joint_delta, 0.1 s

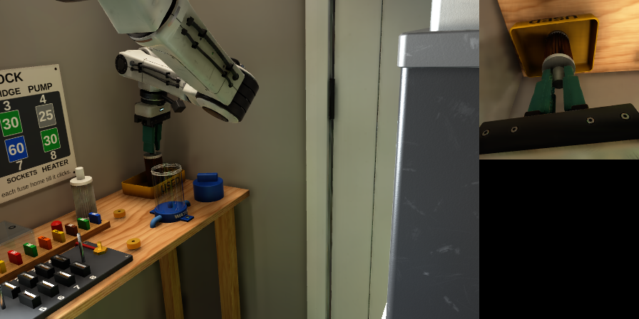R joints -85 -54 104 92 57 -92 -17, 677 -466 122, 17 2 -98, -9 100 0, 17. Torso joints 506. Base. Camera -60 367 405, 47 -83 -29, -88 -48 -5

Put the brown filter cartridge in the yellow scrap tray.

R500500499499499501500525 B500500500
